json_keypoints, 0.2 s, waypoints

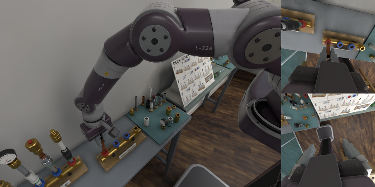R 327 -124 383, 0 0 -100, 0 -100 0, 94. L 454 475 159, 0 0 -100, 0 -100 0, 14. Base. Camera 124 585 677, 54 -53 -65, -69 -72 1
{"right": {"points": [327.0, -124.2, 502.9, 326.8, -67.4, 382.8, 326.8, -181.4, 382.9]}, "left": {"points": [454.0, 474.6, 279.0, 454.2, 457.5, 159.0, 454.3, 491.6, 159.0]}, "base": [0.0, 0.0, 0.000]}

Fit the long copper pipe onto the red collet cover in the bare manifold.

{"right": {"points": [327.3, -124.2, 502.8, 327.1, -67.3, 382.7, 327.2, -181.3, 382.8]}, "left": {"points": [454.1, 474.1, 275.4, 454.4, 464.3, 155.4, 454.5, 484.3, 155.4]}, "base": [0.1, 0.0, 0.000]}
